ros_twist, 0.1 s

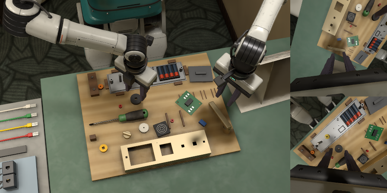R 431 -32 872, 0 1 -100, 75 66 0, 50. L 544 231 949, 0 0 -100, -83 -56 0, 34. Base. Camera 957 -140 1904, -43 12 -89, 21 98 3

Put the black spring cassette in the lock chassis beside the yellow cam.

right_twist: {linear: {x: 0.003, y: 0.004, z: -0.040}, angular: {x: 0.00, y: 0.00, z: 0.00}}
right_gripper: {position: 0.050}
left_twist: {linear: {x: 0.000, y: 0.000, z: 0.000}, angular: {x: 0.00, y: 0.00, z: 0.00}}
left_gripper: {position: 0.034}
cmd_vel: {linear: {x: 0.000, y: 0.000}, angular: {z: 0.00}}
